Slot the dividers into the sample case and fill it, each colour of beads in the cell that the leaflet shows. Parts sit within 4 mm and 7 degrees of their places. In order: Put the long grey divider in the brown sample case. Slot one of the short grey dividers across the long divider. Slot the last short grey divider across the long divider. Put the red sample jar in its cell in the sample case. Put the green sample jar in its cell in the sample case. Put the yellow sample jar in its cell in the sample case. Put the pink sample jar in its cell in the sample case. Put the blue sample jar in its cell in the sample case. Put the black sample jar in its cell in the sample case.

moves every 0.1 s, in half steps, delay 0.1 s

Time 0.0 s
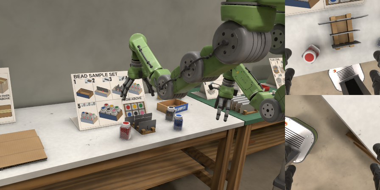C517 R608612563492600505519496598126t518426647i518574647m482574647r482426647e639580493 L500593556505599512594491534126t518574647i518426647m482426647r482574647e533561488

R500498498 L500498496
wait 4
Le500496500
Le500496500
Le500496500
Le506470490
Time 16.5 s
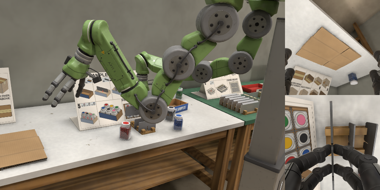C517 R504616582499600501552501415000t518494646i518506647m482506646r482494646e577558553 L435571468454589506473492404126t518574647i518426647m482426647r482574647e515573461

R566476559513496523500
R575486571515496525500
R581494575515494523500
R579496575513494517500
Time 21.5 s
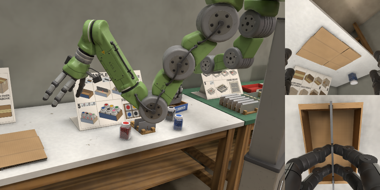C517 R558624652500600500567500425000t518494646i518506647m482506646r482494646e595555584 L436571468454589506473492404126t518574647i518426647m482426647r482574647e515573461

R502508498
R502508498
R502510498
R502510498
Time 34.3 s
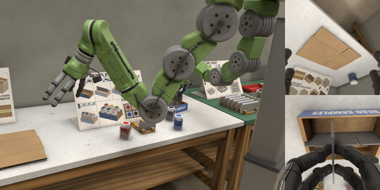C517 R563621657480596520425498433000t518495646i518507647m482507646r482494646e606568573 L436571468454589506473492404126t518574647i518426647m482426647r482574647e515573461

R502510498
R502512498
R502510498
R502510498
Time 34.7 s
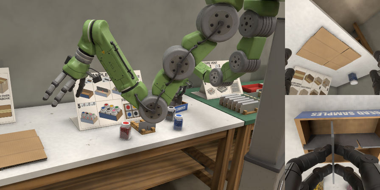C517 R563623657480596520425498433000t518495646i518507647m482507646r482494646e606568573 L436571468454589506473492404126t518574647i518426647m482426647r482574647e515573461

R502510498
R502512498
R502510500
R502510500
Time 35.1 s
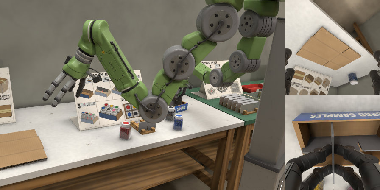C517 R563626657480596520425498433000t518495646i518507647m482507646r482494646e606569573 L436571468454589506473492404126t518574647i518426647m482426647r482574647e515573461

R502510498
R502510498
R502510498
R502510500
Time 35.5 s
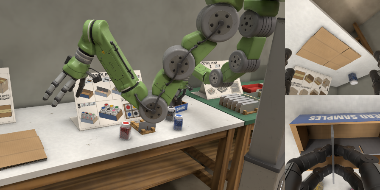C517 R563628657480596520425498433000t518495646i518507647m482507646r482494646e606569573 L436571468454589506473492404126t518574647i518426647m482426647r482574647e515573461

R502510498
R502510498
R502510498
R502510500
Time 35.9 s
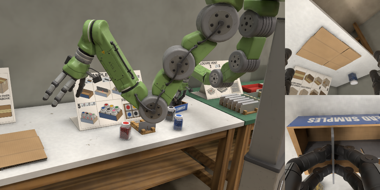C517 R564631657480596520425498433000t518495646i518507647m482507646r482494646e606569573 L436571468454589506473492404126t518574647i518426647m482426647r482574647e515573461

R502510500
R502510498
R502510498
R502510498
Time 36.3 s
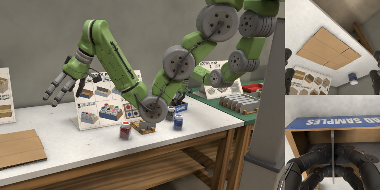C517 R564633657480596520425498433000t518495646i518507647m482507646r482494646e606570573 L436571468454589506473492404126t518574647i518426647m482426647r482574647e515573461

hold
R502504498
hold
hold
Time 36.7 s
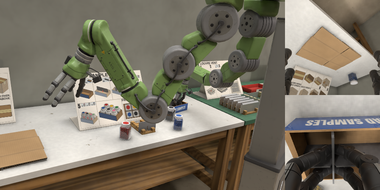C517 R564634657480596520425498433000t518495646i518507646m482507646r482494646e606570573 L436571468454589506473492404126t518574647i518426647m482426647r482574647e515573461

R502500500
hold
hold
hold
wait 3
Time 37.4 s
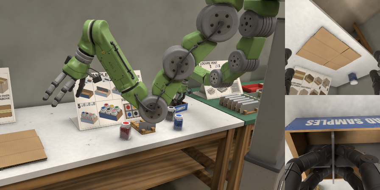C517 R564634657480596520425498433000t518494646i518507647m482507646r482494646e606570573 L436571468454589506473492404126t518574647i518426647m482426647r482574647e515573461

hold
Rt500520489i500469481m500472483r500526484
Rt500510495i500484492m500485493r500513493
R502502498t500499500i500499500m500499500r500501500
Ri500501500m500501500r500499500
Rt500499500i500501500m500502500r500499500
R502504498t500499499i500502499m500502499r500499499
R502500498t500497500i500503500m500503500r500497500
R500486498t500491500i500508500m500508500r500492500
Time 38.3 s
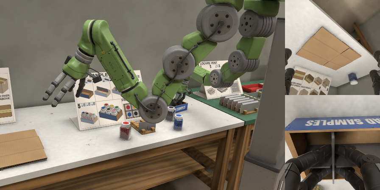C517 R564634657480596520425498433002t518492646i518510647m482510646r482492646e606570573 L436571468454589506473492404126t518574647i518426647m482426647r482574647e515573461

R500468500t500492500i500506500m500506500
R500448496500498500500t500495500
R499438488500494500500t500499500i500501500m500501501
R489444470500486500500r500499501
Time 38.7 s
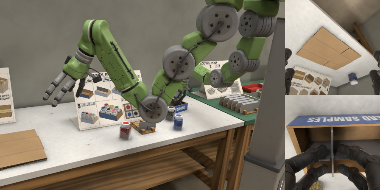C517 R564629656480596520426498433016t518484646i518516647m482516646r482485646e606569572 L436571468454589506473492404126t518574647i518426647m482426647r482574647e515573461

R482458449500476500500
R475472431498468498500
R471480423498464498500
R469486419500462500500
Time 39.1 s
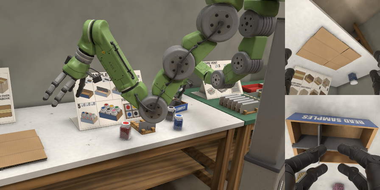C517 R560619647477596517437499423016t518484646i518516647m482516647r482484647e607570567 L436571468454589506473492404126t518574647i518426647m482426647r482574647e515573461

R469488417500460500500
R469490417498460500500
R469492417498460500500
R469494417498460500500
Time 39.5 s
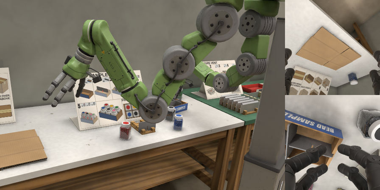C517 R553617630474596511460500408016t518484646i518516647m482516647r482484647e608572558 L435571468454589506473492404126t518574647i518426647m482426647r482574647e515573461

R469494417500460500500
R469494417500460500500
R470494415498460500500
R467492417498460502500
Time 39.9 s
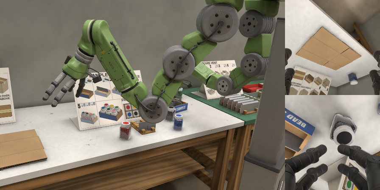C517 R546616613473596504487500401016t518484646i518516647m482516647r482484647e609573551 L435571468454589506473492404126t518574647i518426647m482426647r482574647e515573461

R467492419500462502500
R469494419500462500500
R469492417500460500500
R469492417498460500500
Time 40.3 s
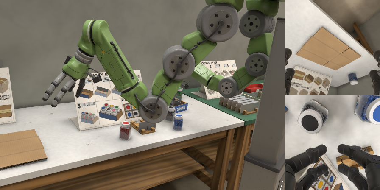C517 R539614595473596496515500401016t518484646i518516647m482516647r482484647e610573546 L435571468454589506473492404126t518574647i518426647m482426647r482574647e515573461

R471494419498462500500
R473494427498466502500
R477494437500470502500
R484494451500476500500
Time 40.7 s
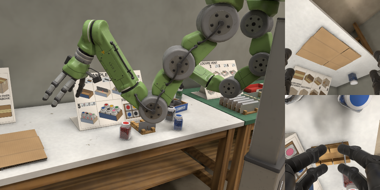C517 R533613579475596489541500409016t518484646i518516647m482516647r482484647e610572543 L435571468454589506473492404126t518574647i518426647m482426647r482574647e515573461

R489496468498484500500
R497498484
hold
hold
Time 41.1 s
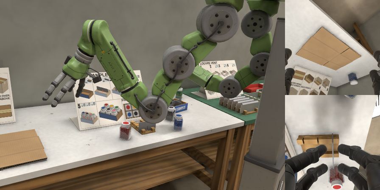C517 R530612571477596486552500414016t518484646i518516647m482516647r482484647e609572542 L435571468454589506473492404126t518574647i518426647m482426647r482574647e515573461

hold
R494506496
R482512489
R467522481500498502500
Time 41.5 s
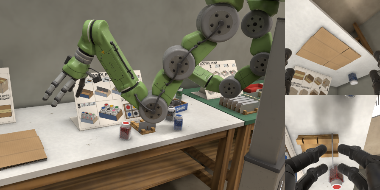C517 R529613571477596486552500414016t518484646i518516647m482516647r482484647e609572542 L435571468454589506473492404126t518574647i518426647m482426647r482574647e515573461

R457528474
R455534472
R459536472
R469536479
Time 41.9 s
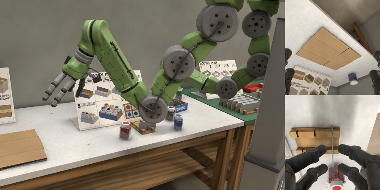C517 R521618566477596485552500415016t518484646i518516647m482516647r482484647e604573543 L435571468454589506473492404126t518574647i518426647m482426647r482574647e515573461

R481536485
R492536494
R500538498
R504536500
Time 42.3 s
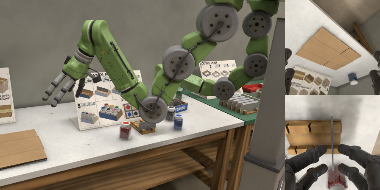C517 R516626563477596485552500415016t518484646i518516647m482516647r482484647e602574543 L435571468454589506473492404126t518574647i518426647m482426647r482574647e515573461

R504528500
R502516500
hold
hold
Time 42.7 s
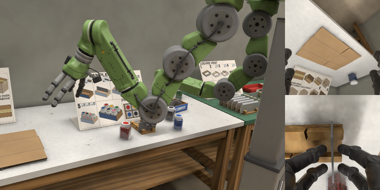C517 R516632563476596485552500415016t518484646i518516647m482516647r482484647e602575543 L435571468454589506473492404126t518574647i518426647m482426647r482574647e515573461

hold
Rt500504500i500495500m500494500r500506500
hold
Rt500504501i500495500m500494500r500506500
Rt500504501i500495500m500494500r500506500
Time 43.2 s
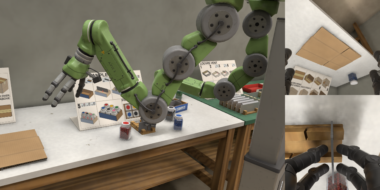C517 R516633563476596485552500415010t518487646i518513647m482513647r482487647e602576543 L435571468454589506473492404126t518574647i518426647m482426647r482574647e515573461

Rt500505500i500495500m500494500r500506500
Rt500506500i500494500m500494500r500506500
Rt500502499i500498499m500497498r500503498
Rt500509495i500487493m500485492r500515492
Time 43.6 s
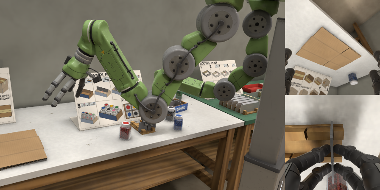C517 R515632563476596485552500415000t518492648i518508648m482508648r482492648e602576543 L435571468454589506473492404126t518574647i518426647m482426647r482574647e515573461

Rt500517490i500476485m500474484r500526484
R502496500t500522487i500470480m500468479r500532479
R504484500i500471482m500469480r500531480
R504468500t500520489
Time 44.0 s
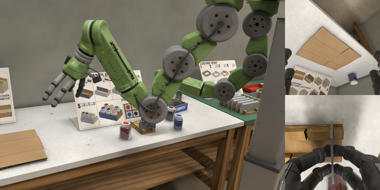C517 R516632563476596485552500415000t518494646i518506645m482506646r482494646e602576543 L435571468454589506473492404126t518574647i518426647m482426647r482574647e515573461

R504448500
R504434500
R504426504500502500500
R505424512500506500500
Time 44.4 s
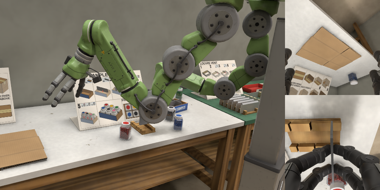C517 R516621563476596486552501415000t518494646i518506645m482506646r482494646e602574543 L435571468454589506473492404126t518574647i518426647m482426647r482574647e515573461

R513428527500512498500
R520430541500520498500
R530428559500530500500
R535426572498536500500
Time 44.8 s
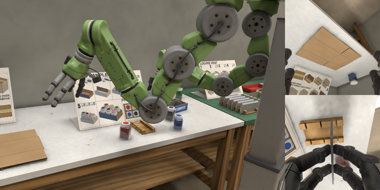C517 R518606569474596489543501410000t518494646i518506645m482506646r482494646e601570544 L435571468454589506473492404126t518574647i518426647m482426647r482574647e515573461

R539432580498538498500
R539440584500540498500
R540454588500540498500
R542464592500540500500
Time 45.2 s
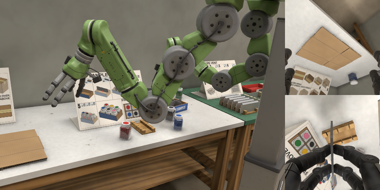C517 R526593585472596496516500401000t518494646i518506645m482506646r482494646e601566548 L435571468454589506473492404126t518574647i518426647m482426647r482574647e515573461

R544476594500540500500
R546486596500540498500
R546500596500540498500
R544512594502540500500
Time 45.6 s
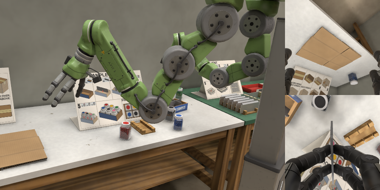C517 R534589605472596503488499401000t518494646i518506645m482506646r482494646e601564554 L435571468454589506473492404126t518574647i518426647m482426647r482574647e515573461

R542528588502540500500
R541538584502540500500
R539548580502540500500e505510520
R537556578502540500500
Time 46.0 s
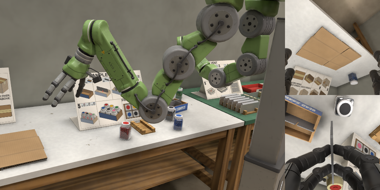C517 R543595624474596510461499408000t518494646i518506645m482506646r482494646e601566560 L435571468454589506473492404126t518574647i518426647m482426647r482574647e515573461

R535564574502540500500
R533568571502540500500
R529566563502536500500
R526560555502532500500
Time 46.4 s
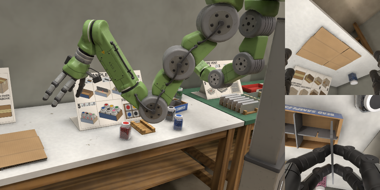C517 R550608639478596517437499423000t518494646i518506645m482506646r482494646e602568565 L436571468454589506473492404126t518574647i518426647m482426647r482574647e515573461

R520546541502524500500
R513530527502516500500
R506514510
hold
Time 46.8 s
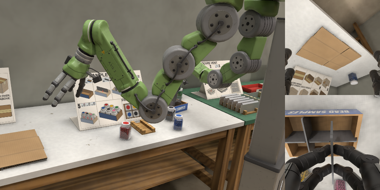C517 R553617647482596520426500433000t518494646i518506645m482506646r482494646e602569568 L436571468454589506473492404126t518574647i518426647m482426647r482574647e515573461

R502500498
hold
hold
R502504500
R502508500502500500500
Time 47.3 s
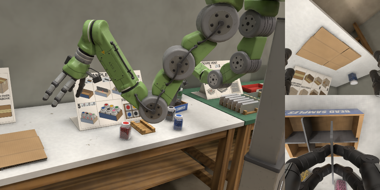C517 R553617647481596521426500433000t518494646i518506645m482506646r482494646e603569568 L436571468454589506473492404126t518574647i518426647m482426647r482574647e515573461

R500510498
R500510498
R502510498
R502512498
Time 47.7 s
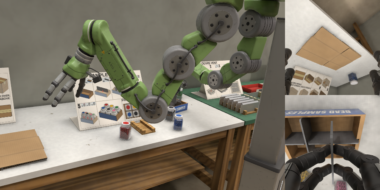C517 R553619647482596521426501433000t518494646i518506645m482506646r482494646e603570568 L435571468454589506473492404126t518574647i518426647m482426647r482574647e515573461

R502512498
R502510500
R502510500
R502510500
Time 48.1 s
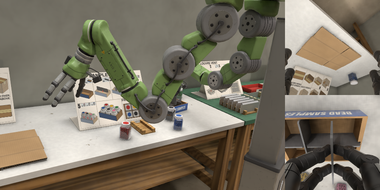C517 R553622647482596521426501433000t518494646i518506645m482506646r482494646e603571567 L435571468454589506473492404126t518574647i518426647m482426647r482574647e515573461

R502510498
R502510500
R502510498
R502510500
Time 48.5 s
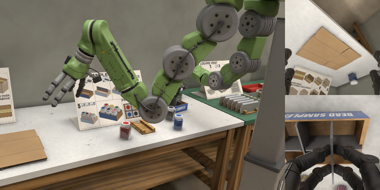C517 R553625647482596521426501433000t518494646i518506645m482506646r482494646e603571567 L435571468454589506473492404126t518574647i518426647m482426647r482574647e515573461

R502512498
R502512500
R502510498
R502510500
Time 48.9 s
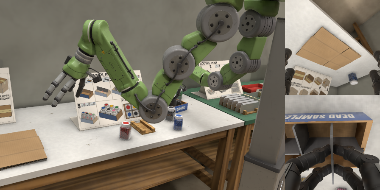C517 R553627647482596521426501433000t518494646i518506645m482506646r482494646e603571567 L435571468454589506473492404126t518574647i518426647m482426647r482574647e515573461

R502510498
R502510498
R502510498
R502512500
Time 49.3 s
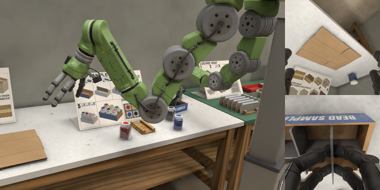C517 R553629647482596521425501433000t518494646i518506645m482506646r482494646e603572567 L435571468454589506473492404126t518574647i518426647m482426647r482574647e515573461

R502512500
R502510500
R502510500
R502510498
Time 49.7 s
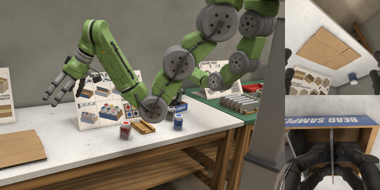C517 R553632648482596521426501433000t518494646i518506645m482506646r482494646e603572567 L435571468454589506473492404126t518574647i518426647m482426647r482574647e515573461

R502512498
R502510498
hold
R502504498
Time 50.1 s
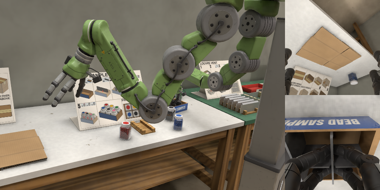C517 R553634648482596522426501433000t518494646i518506645m482506646r482494646e603572567 L436571468454589506473492404126t518574647i518426647m482426647r482574647e515573461

hold
hold
R502500500
hold
hold
hold
R502498500t500520488m500470481r500530481
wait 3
